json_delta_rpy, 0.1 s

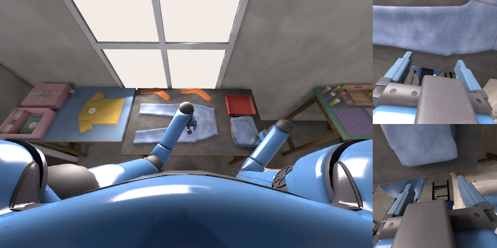R 359 -468 143, 0 0 -100, 0 -100 0, 94. L 460 -2 151, 0 0 -100, 0 -100 0, 94. Base. Head 0 62. Camera 93 -1 900, 47 0 -88, 0 -100 0

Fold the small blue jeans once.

{"base": {"forward": 7.9, "left": 3.6, "turn_left": 0.0}}
